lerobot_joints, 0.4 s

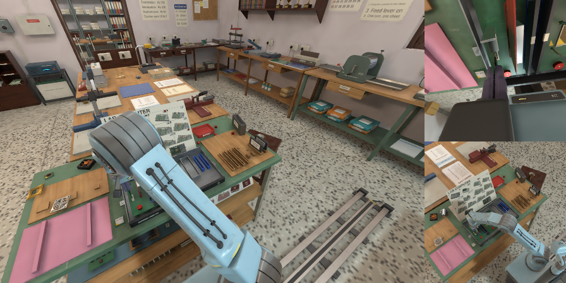R joints -32 39 -14 94 -3 57 -1, 562 215 88, 0 0 -100, -2 -100 0, 1. Torso joints 446. Base. Camera 14 139 666, 67 -41 -62, -52 -85 0
{"j1.pos": -32.4, "j2.pos": 39.2, "j3.pos": -14.0, "j4.pos": 94.1, "j5.pos": -3.0, "j6.pos": 56.5, "j7.pos": -0.8, "grip.pos": 1, "t1.pos": 445.9, "forward.pos": 0.0, "left.pos": 0.0, "turn_left.pos": 0.0}

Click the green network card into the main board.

{"j1.pos": -32.7, "j2.pos": 39.2, "j3.pos": -14.1, "j4.pos": 94.6, "j5.pos": -3.1, "j6.pos": 55.5, "j7.pos": -0.6, "grip.pos": 0, "t1.pos": 445.9, "forward.pos": 0.0, "left.pos": 0.1, "turn_left.pos": 0.0}
